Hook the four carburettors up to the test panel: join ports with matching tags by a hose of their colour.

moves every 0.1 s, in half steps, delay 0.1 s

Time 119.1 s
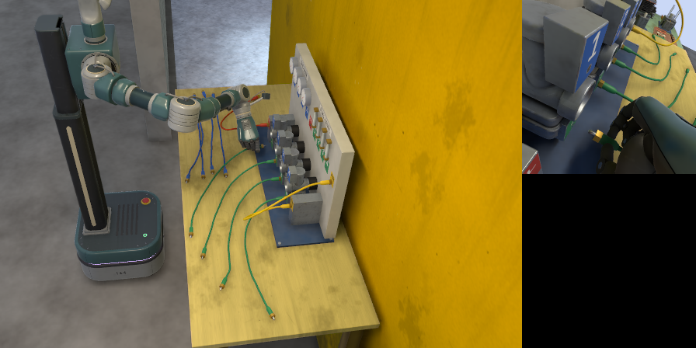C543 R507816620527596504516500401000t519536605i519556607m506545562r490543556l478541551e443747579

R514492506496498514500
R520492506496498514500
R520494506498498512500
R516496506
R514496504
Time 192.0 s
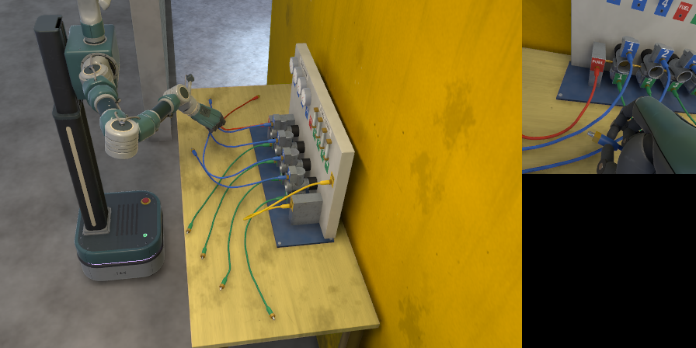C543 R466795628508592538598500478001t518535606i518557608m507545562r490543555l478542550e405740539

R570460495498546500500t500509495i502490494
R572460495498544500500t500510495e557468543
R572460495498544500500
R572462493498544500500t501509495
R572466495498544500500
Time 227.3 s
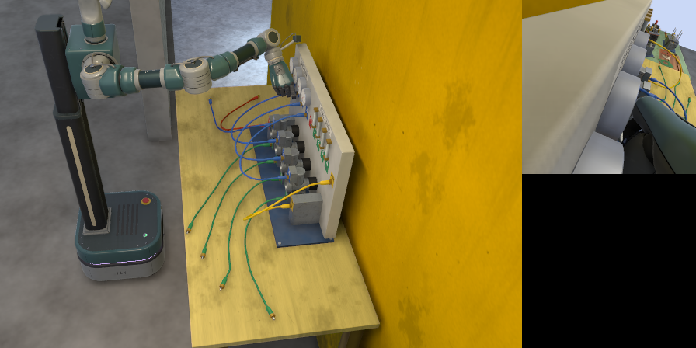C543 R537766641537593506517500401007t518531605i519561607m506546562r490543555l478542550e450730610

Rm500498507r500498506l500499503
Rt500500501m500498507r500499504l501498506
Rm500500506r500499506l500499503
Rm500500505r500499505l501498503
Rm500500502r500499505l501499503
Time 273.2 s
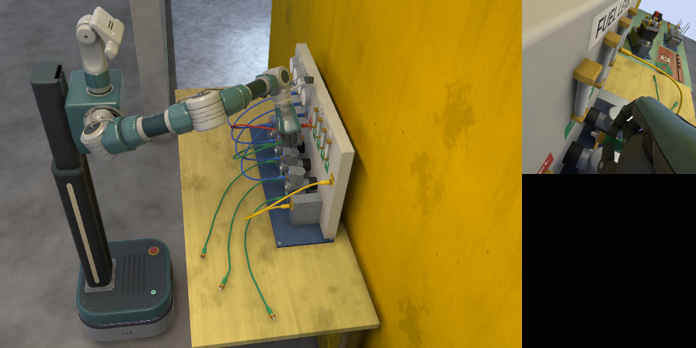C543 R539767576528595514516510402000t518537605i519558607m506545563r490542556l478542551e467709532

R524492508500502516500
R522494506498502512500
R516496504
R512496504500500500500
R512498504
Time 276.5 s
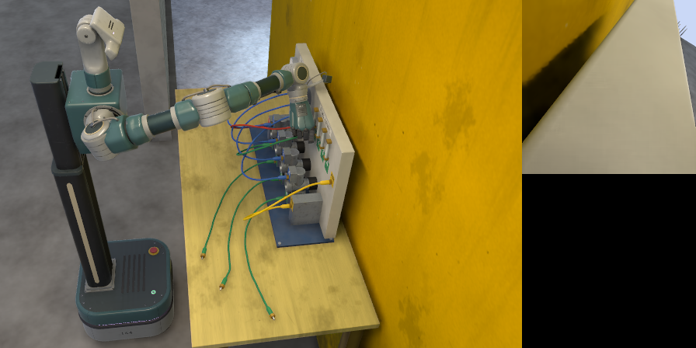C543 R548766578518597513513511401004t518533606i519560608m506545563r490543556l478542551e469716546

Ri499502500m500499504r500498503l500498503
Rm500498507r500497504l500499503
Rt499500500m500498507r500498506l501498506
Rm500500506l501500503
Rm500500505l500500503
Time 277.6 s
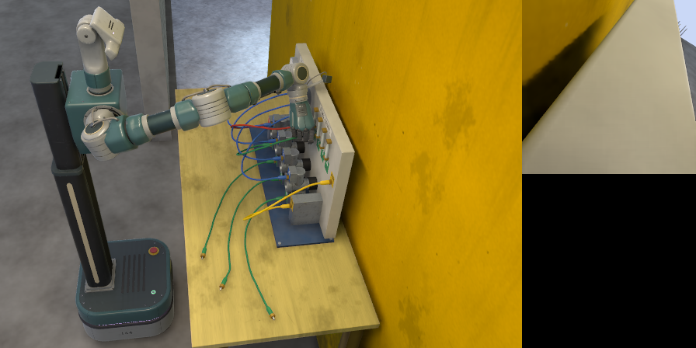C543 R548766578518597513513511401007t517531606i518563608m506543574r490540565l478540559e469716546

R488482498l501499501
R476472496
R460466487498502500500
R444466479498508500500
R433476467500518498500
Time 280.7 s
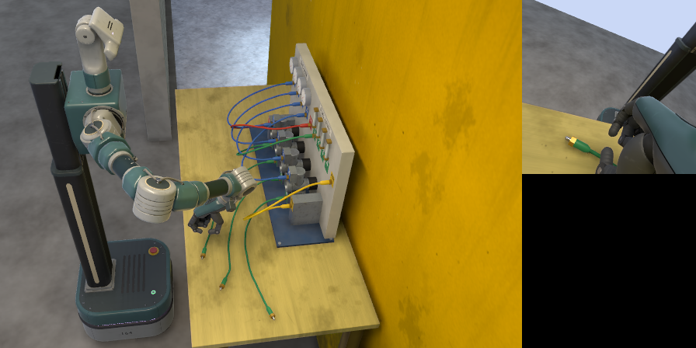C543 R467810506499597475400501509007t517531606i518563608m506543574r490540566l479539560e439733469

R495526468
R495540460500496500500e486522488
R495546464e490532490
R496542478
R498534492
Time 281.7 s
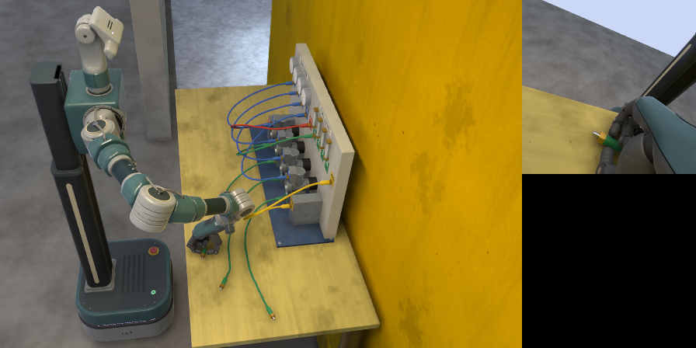C543 R467824498499597475400501507007t517531606i518563608m506543574r490540566l479539560e437739468

R498502506
hold
hold
R498500500t500502500i500497500
Rt500505500i500495500
Ri501495500
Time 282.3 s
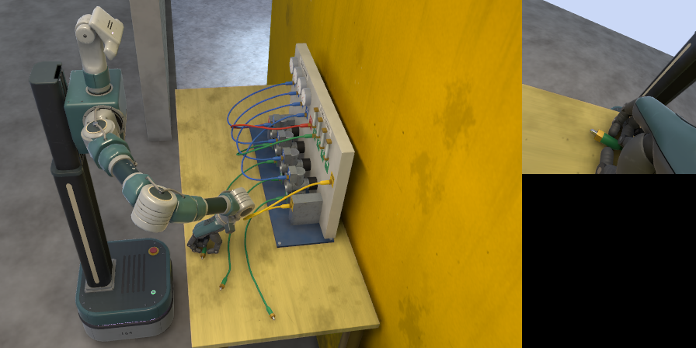C543 R467825498499597476400501507006t517532606i518563608m506543574r490540566l479539560e438740468

Ri501495500
Rt501501499i501496498
Rt501510494i502489493m500500497r500500497l500500498
Rt502518489i503483488
Rt503519488i504483488m500500497r500500497l501500497
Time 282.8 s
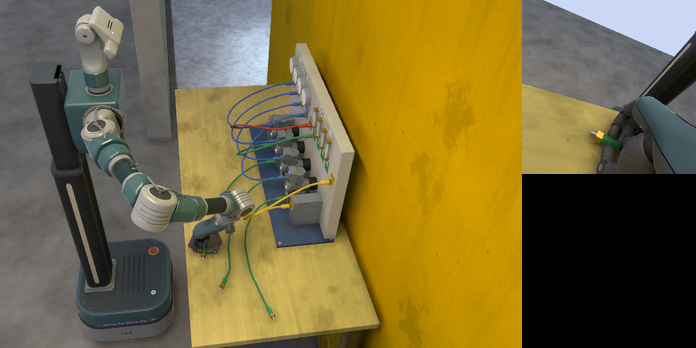C543 R467825498499597476400501507001t518535606i519558607m506543573r490540565l479539559e438740468

Rt503520488i504482489m500500497r500500497
Rm500500497r500500497l501501497
Rt503517490i504483490m500500497r500500497
Rt502513493i503486493m500500497r500500497l500500498
Rt501509496i502490496m500500497r500501497l500500498
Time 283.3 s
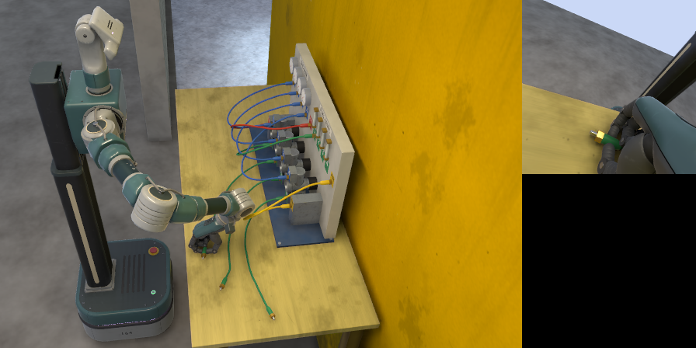C543 R467825498499597476400501507000t518537605i518558607m506543568r490540560l479540555e438740468

Rt501508496i502491496m500500497l500500498
Rm500500497r500501498l500501498
Rm500501498
hold
Rm500501499r499501499l500501499
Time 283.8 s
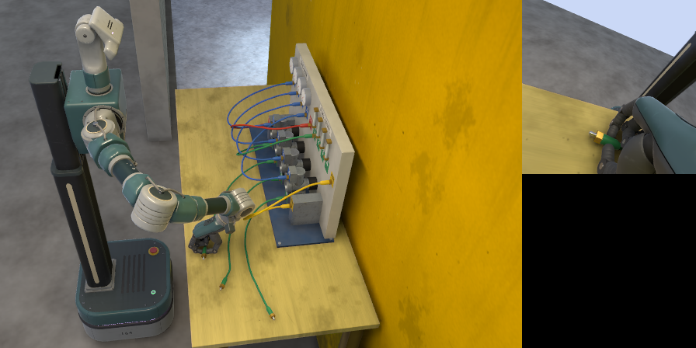C543 R467825498499597476400501507000t518536606i519558608m506544563r491541557l479541552e438740468

R500500502
hold
Rr500502499
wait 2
R498492502
R498482502
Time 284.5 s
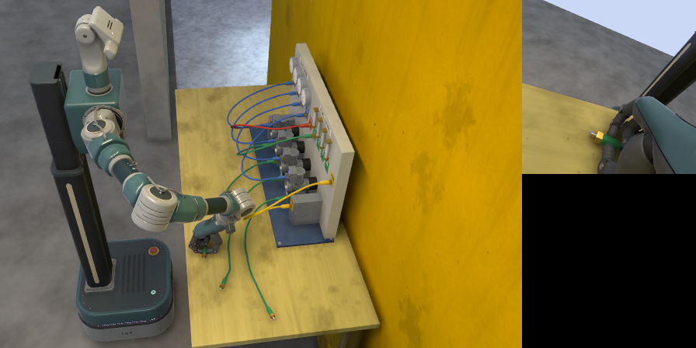C543 R467825498499597476400501507001t518536605i519558608m506545562r490543555l478542551e438740468

R498466502
R500452502498498500500
R506440508498490500500
R512432518498482500500
R523426528498472498500e518470516
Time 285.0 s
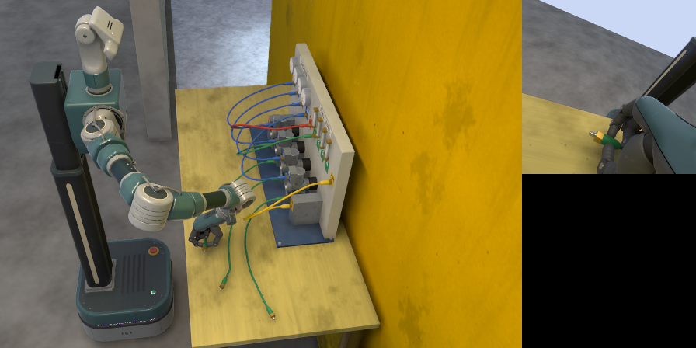C543 R468815499500597475400501504001t518536605i519558608m506545562r490543555l478542551e436737467

R531424535498464496500e526464524
R537424541498458496500e529464529
R539426543500456498500e531466533
R541428545500456498500e531462537
R543430545498456496500e529450543
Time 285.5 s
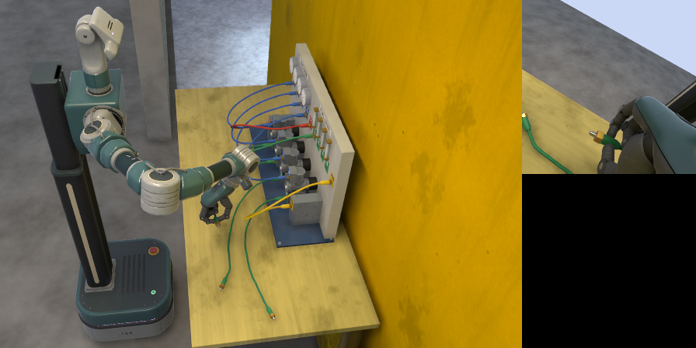C543 R477795508511597476405503470001t518536605i519558608m506545562r490543555l478542551e443728474

R545432547498454496500e525442546
R547434551500454496500e521440548
R551444553502454496500e519444550
R555454557502454496500e521458550
R561466561500454496500e525474550
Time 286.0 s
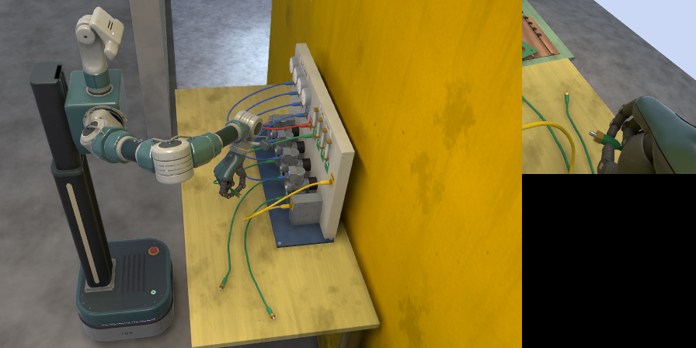C543 R491777522523596483426506433001t518536605i519558608m506545562r490543555l478542551e450713487

R565476565502452496500e527484551
R567484567502452496500t502509496i501490494e525490548
R567488565502452496500t503512494i502488492e523494546
R569490567504452496500t503514492i502486491e521498544
R571490567504454496500t503516491i502484490e519500542
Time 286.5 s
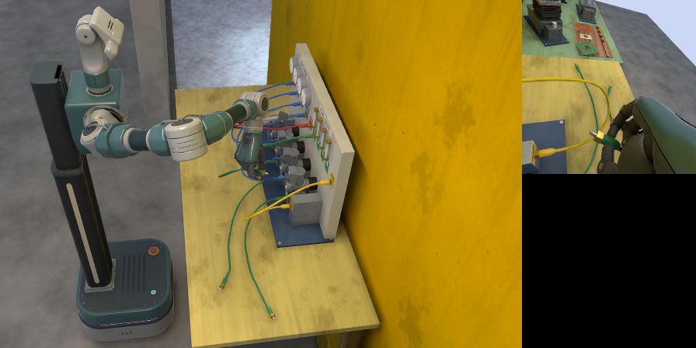C543 R509771539530595496462508408000t518536606i520558607m506545562r490543555l478542551e457708501

R571488567504454496500t503518489i500483488
R571488565504454496500t504520488i503481487
R569490559504458496500i504482488
R565492551504464496500
R557494537504476498500
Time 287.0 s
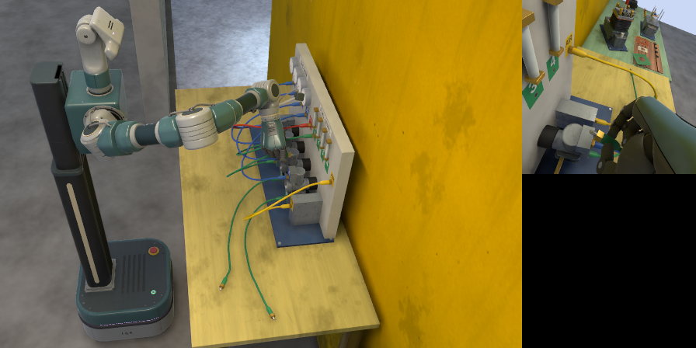C543 R529768557530595512503512401000t519536605i519557607m506545562r490543555l478542551e462709513

R550496525502486498500
R534498515
R520498506
hold
hold
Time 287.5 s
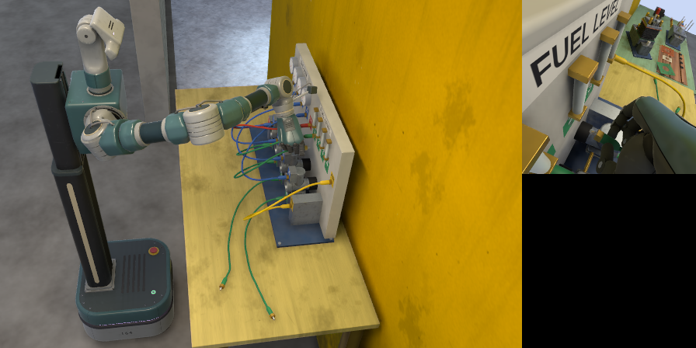C543 R541767563529594517516513402000t519536605i519557607m506545562r490543555l478542551e466711520

hold
R504496504500496508500
R512492506500494516500
R520492506498494518500
R522492506496494518500
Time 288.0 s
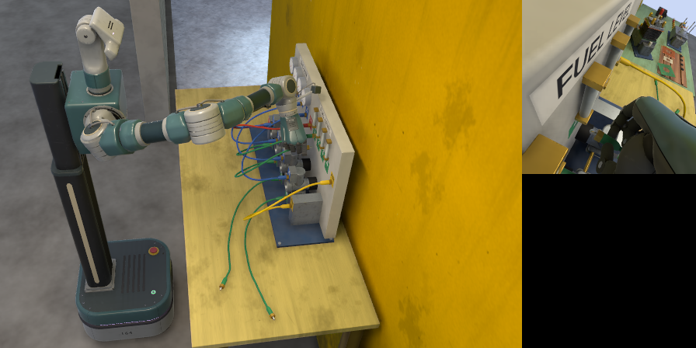C543 R542767564523596518517514402000t519536605i519557607m506545562r490543555l478542551e466712523

R520494504
R516496504
R512498504
R510498506500502500500
R512500506
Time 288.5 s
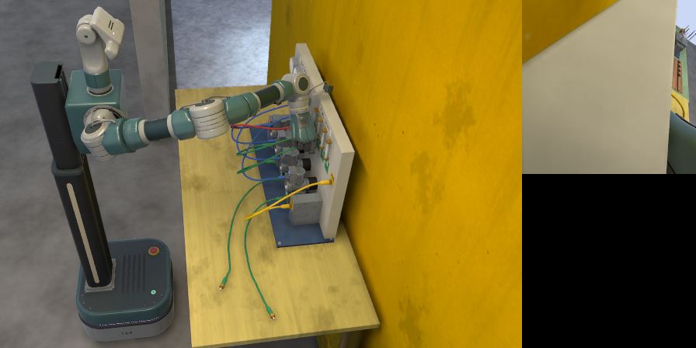C543 R547766565514598516519514403000t519536605i519557607m506545562r490543555l478542551e469715531

R510500506
R508498506
hold
hold
hold
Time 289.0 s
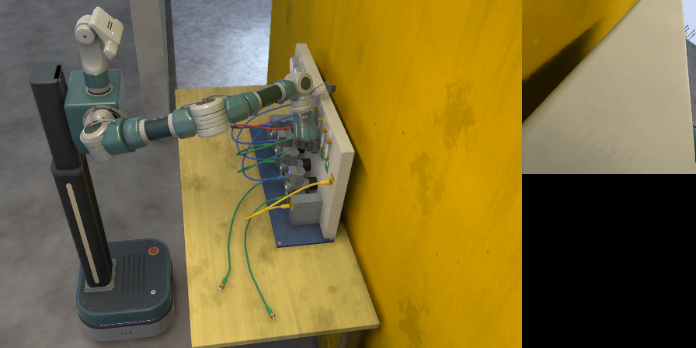C543 R549766565514598516518514403000t518536605i519557607m506545562r490543555l478542551e469716534

R502498504
hold
R498500502
R494500500
R494498502500498500500
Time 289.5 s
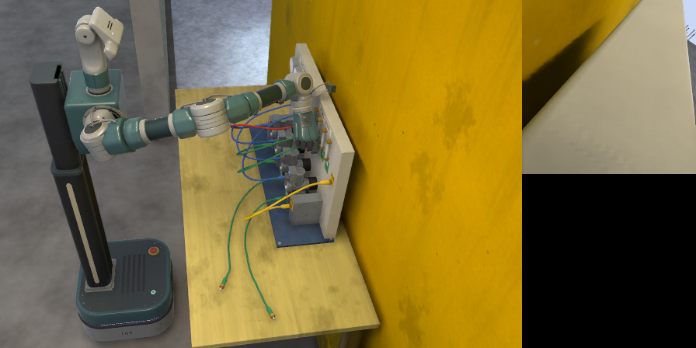C543 R549766565514598516518514403000t518537605i518557607m506545562r490543555l478542551e469716534

R496498502
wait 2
Rt501510495i502490495
Rt499500500i500499500
Rt500499500i500501500
Rt500499500
Rt501498500i500501499
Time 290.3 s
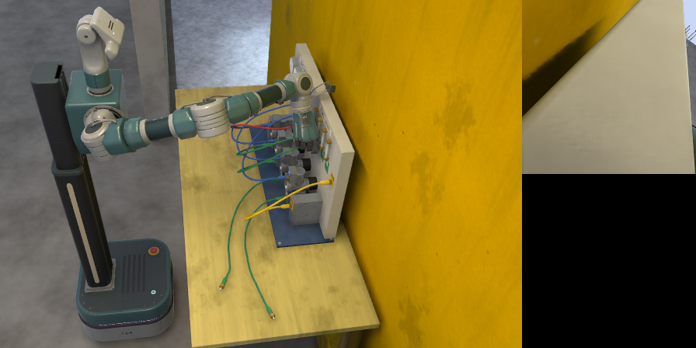C543 R549766565514598517519514403002t518535606i518559608m506545562r490543555l478542551e469716533

Rt501498500i500502499
Rt501497500
Rt500499500
Ri500501500m500500501
Rt499500500m500499505r500499502l500499501
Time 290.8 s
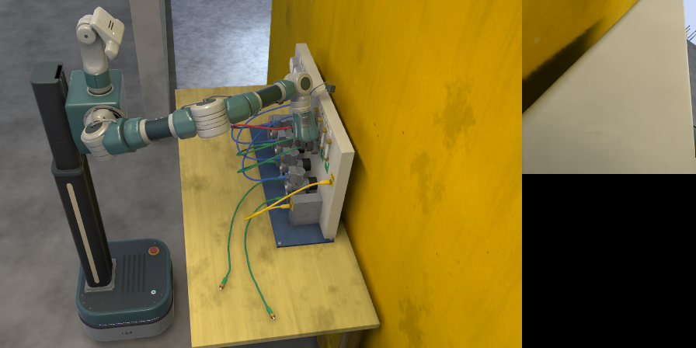C543 R549766565514598517519514403006t519532606i518561607m506545562r490543555l478542551e469716533

Ri500501501m500498507r500498506l501498505
Rm500499507r500496506l500499504
Rt499499501m500500506r500499506l500499503
Rm500501504r500500504l500500502
Rr500501503
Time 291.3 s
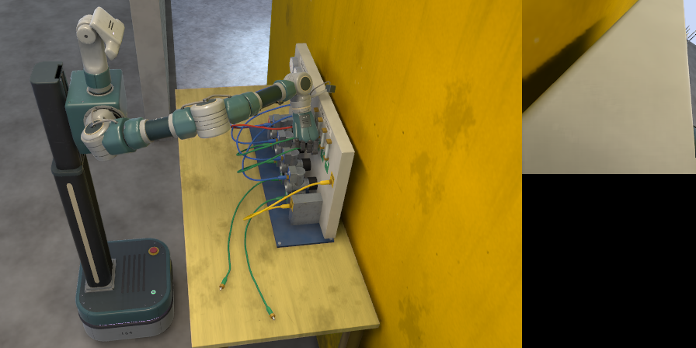C543 R549766565514598517519514403006t518531606i518563608m506543572r490540563l478540555e469716533

R496496502m500500502r500500502l501500502
R496490500
R490482498l500500502
R478472494r500500501l500500502
R464466487500504500500
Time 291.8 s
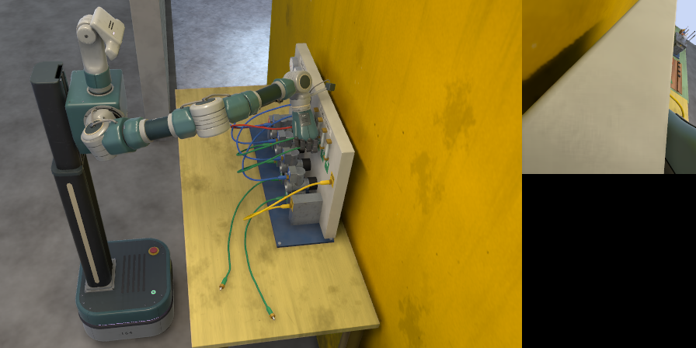C543 R548763565514598517519514403007t518531607i518563608m506543574r490540565l479540558e469714532

R450466477500508500500
R443472465498516500500
R439482449498528498500
R441494437498538498500
R443504427498544500500e483490450
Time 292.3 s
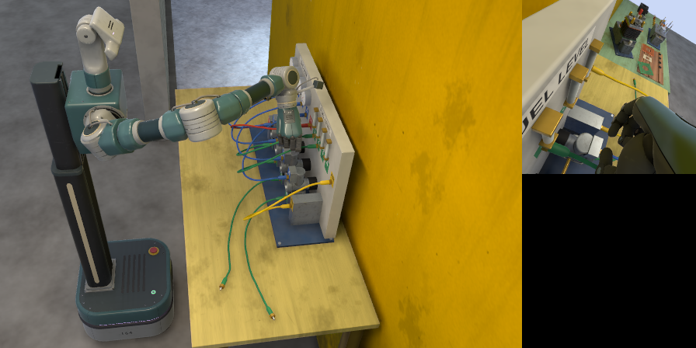C543 R534757555518597513503513401007t518531607i518563608m506543574r490541566l479539559e464708519

R445510423496548502500e479486456
R447512423496550500500e481492456
R447514423496550500500
R447514423496550502500
R447514423496550502500
